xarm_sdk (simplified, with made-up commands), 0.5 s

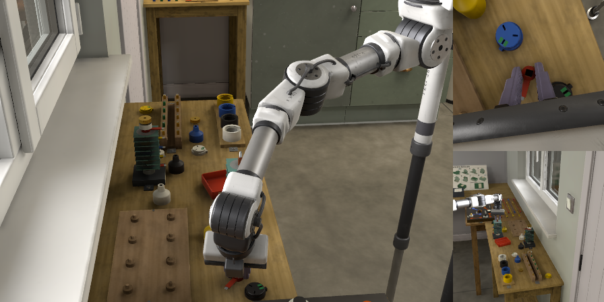R 705 389 17, -9 -44 -90, -98 19 0, 20. Base. Camera 795 1219 737, -7 -87 -48, -100 8 0
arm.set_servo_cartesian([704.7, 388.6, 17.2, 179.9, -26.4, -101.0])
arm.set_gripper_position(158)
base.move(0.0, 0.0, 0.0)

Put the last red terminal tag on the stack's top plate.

arm.set_servo_cartesian([704.8, 386.5, 42.8, 179.9, -26.4, -95.7])
arm.set_gripper_position(82)
